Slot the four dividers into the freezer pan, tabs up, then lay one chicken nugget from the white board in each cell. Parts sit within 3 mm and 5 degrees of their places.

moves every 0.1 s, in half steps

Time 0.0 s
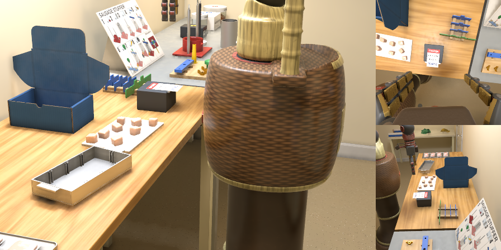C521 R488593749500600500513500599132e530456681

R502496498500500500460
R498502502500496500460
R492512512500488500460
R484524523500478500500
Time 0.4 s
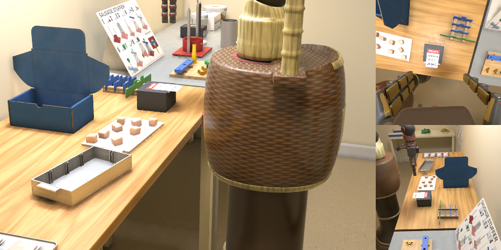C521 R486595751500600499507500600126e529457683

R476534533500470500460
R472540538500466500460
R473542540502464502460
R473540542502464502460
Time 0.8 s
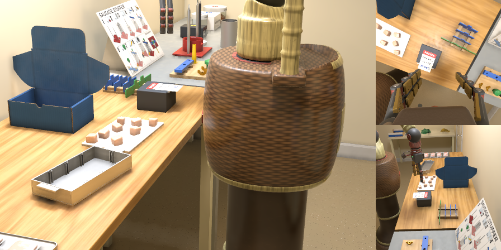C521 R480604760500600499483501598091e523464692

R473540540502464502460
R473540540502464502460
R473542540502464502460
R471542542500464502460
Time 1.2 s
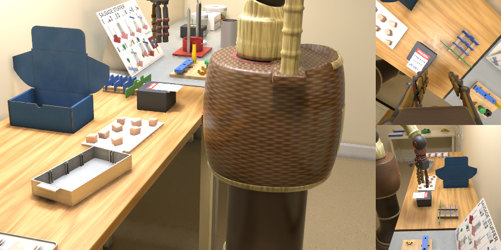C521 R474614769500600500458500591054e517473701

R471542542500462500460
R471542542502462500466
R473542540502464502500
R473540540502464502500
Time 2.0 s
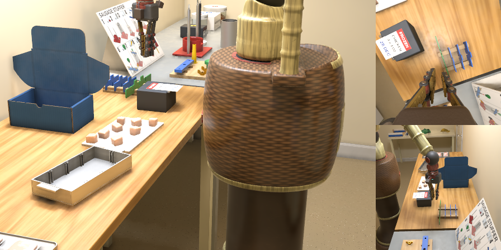C521 R462633787500600499417501556016e506494718

R475544539502464502500
R476544533502466502500
R482544526502468502500
R489536516502478502500
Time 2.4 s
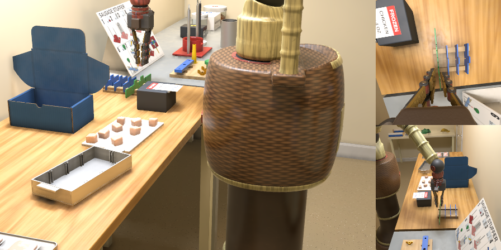C521 R457643794500600499406500535016e502506724

R497528505
R502516498
R503508495
hold
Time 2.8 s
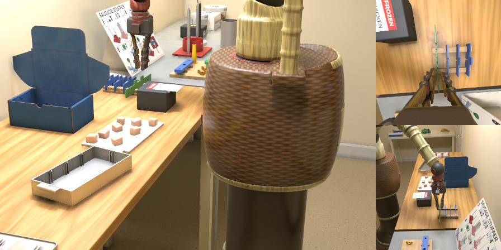C521 R457647794500600500406500533016e501510725

R502496498500500500500
hold
hold
hold
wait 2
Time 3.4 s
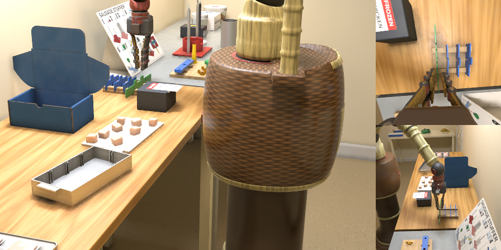C521 R457647794500600500406500533016e501510725

R503492495
R505492495
hold
hold
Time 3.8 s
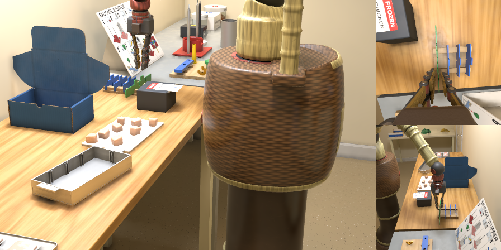C521 R457646794500600500406500533016e501509725

hold
R504510499
R506526499500498500500
R508540497
R506540497
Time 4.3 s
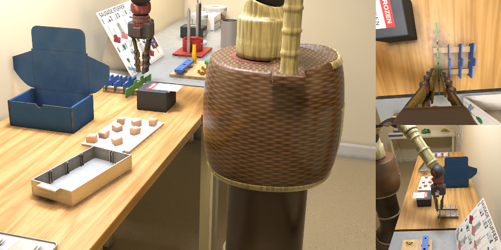C521 R458651794500600499405500532016e501513726

R504538497
R502530498
R502518498
R502502498
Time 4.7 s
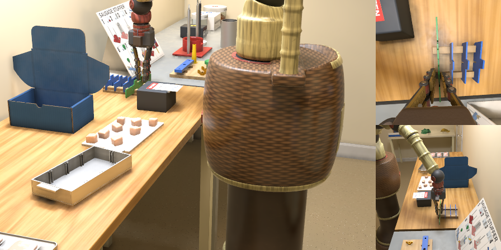C521 R458658794500600500405500532016e500518728

hold
hold
R502496498500500500484
hold
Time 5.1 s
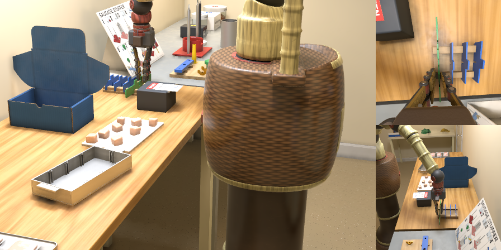C521 R458658794500600500405500532016e500518728

hold
hold
hold
hold
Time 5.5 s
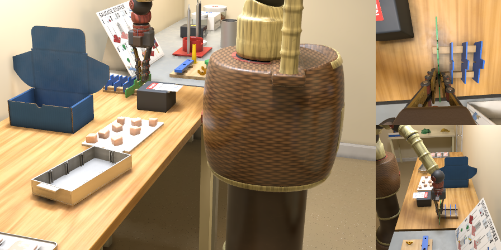C521 R458658794500600500405500532007e500518728

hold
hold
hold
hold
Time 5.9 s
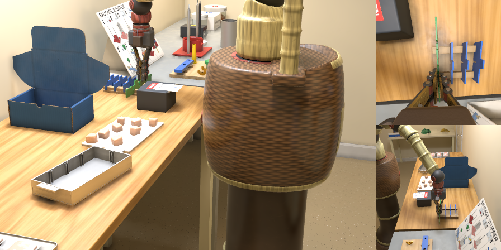C521 R458658794500600500405500532003e500518728

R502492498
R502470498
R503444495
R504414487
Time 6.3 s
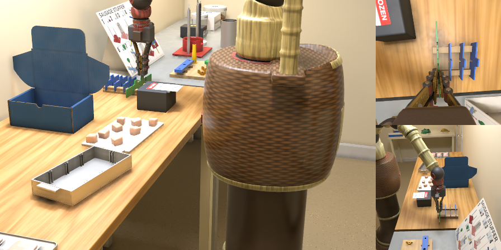C521 R458652794500600500405500532005e501514726

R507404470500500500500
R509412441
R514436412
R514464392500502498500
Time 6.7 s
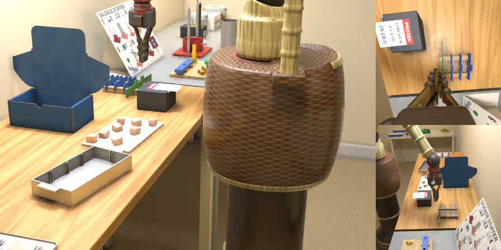C521 R460636781500600501405499533000e504497717

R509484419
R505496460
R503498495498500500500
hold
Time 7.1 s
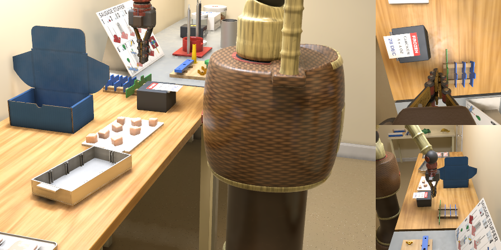C521 R461636773500600501406500533000e504491712

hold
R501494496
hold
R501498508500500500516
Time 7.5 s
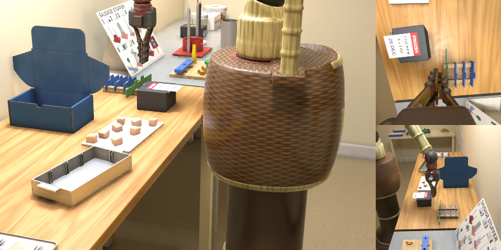C521 R461635773500600500406500533000e504491712

R499504529
R496512554
R494518576
R495524582500498500500
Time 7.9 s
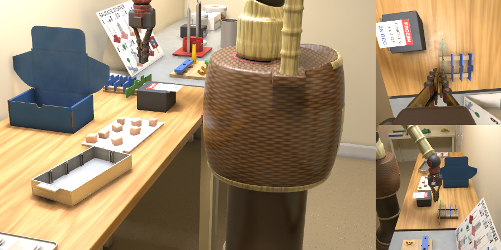C521 R459639786500600500406500533004e503498718

R493532572
R497534547
R500530520
R500516502
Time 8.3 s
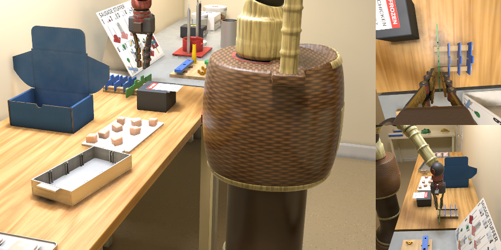C521 R458646795500600499405501533016e502509725

R501506494
R502498498
hold
hold
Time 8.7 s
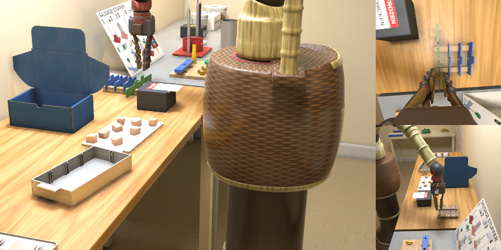C521 R459647795500600500405500533016e502510725

hold
hold
R501510496
R501524496
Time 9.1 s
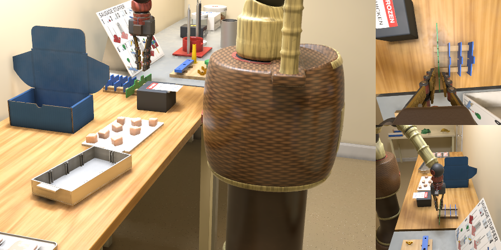C521 R458649795500600500405500533016e502511726

R501536496
R500538500
R502536500
R502528498
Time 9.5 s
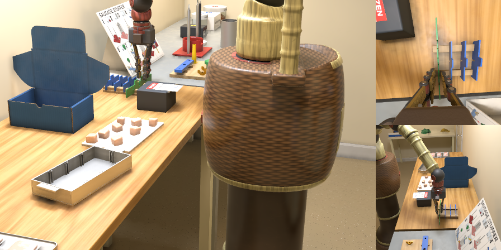C521 R458657795500600500405500533016e500517728

R502512498
hold
hold
R504496497500500500484
R502498498
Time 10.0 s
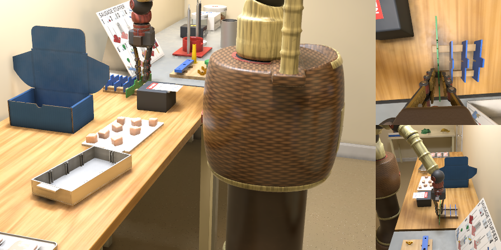C521 R458658795500600500405500533016e500518728

R502498498
hold
hold
hold
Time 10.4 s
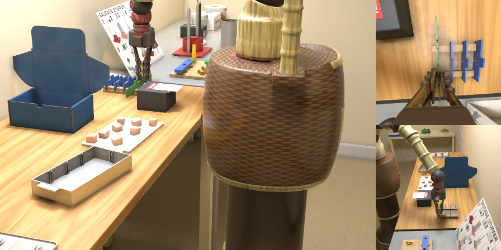C521 R458658795500600500405500533009e500519728

hold
hold
hold
hold
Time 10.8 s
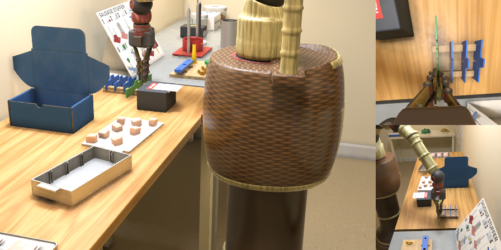C521 R458658795500600500405500533003e500519728

hold
hold
R502470498
R503442495
R504412487
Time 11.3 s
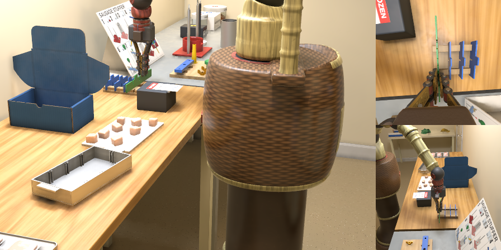C521 R458651795500600500405500533003e501515727

R506404468500500500500
R507412440
R512434412
R514464392498502498500
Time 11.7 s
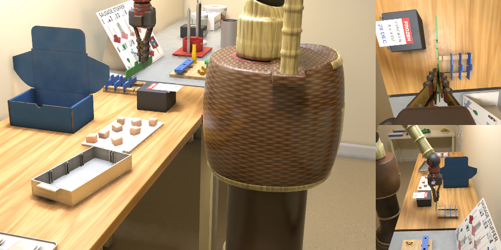C521 R460636782500600501406499533003e504497718

R515484383498504498500
R517496381
R517498381498502500500
R517498381498504500500
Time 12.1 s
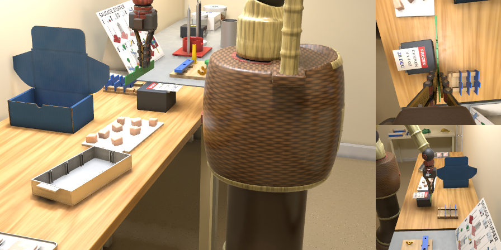C521 R463636757500600501406500535003e505486706

R517498381
R515496381498502500500
R512498380498502500500
R508498380500504500500
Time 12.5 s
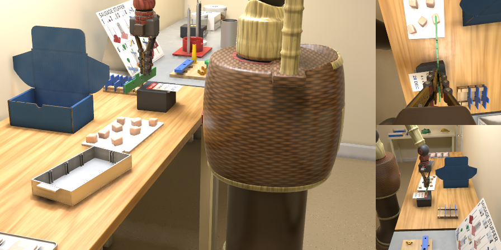C521 R465636733500600501407500537003e505478694

R506498381
R502498382498504500500
R500498380
R498498380
